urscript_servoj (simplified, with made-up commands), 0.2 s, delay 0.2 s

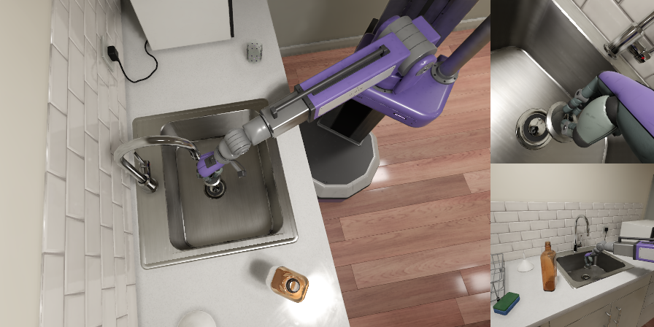R joints 32 81 103 -7 -45 12, 636 -363 866, 0 0 -100, 76 -65 0, 11, tips 15 34 122, 23 58 122, 7 62 123, -8 29 64, -17 31 56. Torso joints 656. Camera 835 -99 1911, -27 -17 -95, -50 86 -1
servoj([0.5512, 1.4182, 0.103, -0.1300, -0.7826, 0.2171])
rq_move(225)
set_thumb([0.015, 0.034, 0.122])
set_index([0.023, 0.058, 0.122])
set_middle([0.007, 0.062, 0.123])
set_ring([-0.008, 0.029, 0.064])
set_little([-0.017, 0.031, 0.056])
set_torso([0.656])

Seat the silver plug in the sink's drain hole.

servoj([0.5300, 1.3563, 0.117, -0.1648, -0.7255, 0.2736])
rq_move(255)
set_thumb([0.016, 0.049, 0.116])
set_index([0.022, 0.053, 0.121])
set_middle([0.006, 0.051, 0.119])
set_ring([-0.008, 0.028, 0.064])
set_little([-0.016, 0.031, 0.057])
